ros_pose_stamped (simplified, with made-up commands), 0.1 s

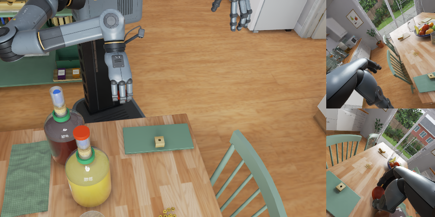R 567 -155 276, 0 1 -100, 96 -27 -1, 36, tips 17 19 124, 26 70 125, 6 71 125, -14 64 121. L 565 199 473, 0 0 -100, -100 0 0, 96, tips 17 13 122, 29 -106 123, 6 -107 125, -18 -107 121. Camera 1181 -431 939, -55 39 -73, 49 87 9
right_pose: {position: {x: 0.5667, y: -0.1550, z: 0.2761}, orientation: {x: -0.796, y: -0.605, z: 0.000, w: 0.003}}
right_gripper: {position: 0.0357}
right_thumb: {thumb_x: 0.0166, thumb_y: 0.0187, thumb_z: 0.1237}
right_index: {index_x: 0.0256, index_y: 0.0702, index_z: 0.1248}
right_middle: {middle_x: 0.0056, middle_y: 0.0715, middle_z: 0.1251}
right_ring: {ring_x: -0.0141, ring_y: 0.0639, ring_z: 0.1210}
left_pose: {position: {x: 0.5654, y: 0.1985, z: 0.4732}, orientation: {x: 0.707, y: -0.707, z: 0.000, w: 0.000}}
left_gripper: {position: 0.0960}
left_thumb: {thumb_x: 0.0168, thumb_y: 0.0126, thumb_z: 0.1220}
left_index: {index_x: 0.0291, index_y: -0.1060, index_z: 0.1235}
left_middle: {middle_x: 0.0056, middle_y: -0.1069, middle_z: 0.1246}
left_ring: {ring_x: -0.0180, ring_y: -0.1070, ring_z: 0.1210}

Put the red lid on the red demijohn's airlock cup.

right_pose: {position: {x: 0.5557, y: -0.1989, z: 0.3070}, orientation: {x: -0.799, y: -0.601, z: 0.003, w: 0.000}}
right_gripper: {position: 0.0206}
right_thumb: {thumb_x: 0.0176, thumb_y: 0.0293, thumb_z: 0.1223}
right_index: {index_x: 0.0256, index_y: 0.0643, index_z: 0.1237}
right_middle: {middle_x: 0.0056, middle_y: 0.0671, middle_z: 0.1236}
right_ring: {ring_x: -0.0137, ring_y: 0.0639, ring_z: 0.1210}
left_pose: {position: {x: 0.5654, y: 0.1986, z: 0.4733}, orientation: {x: 0.707, y: -0.707, z: 0.000, w: 0.000}}
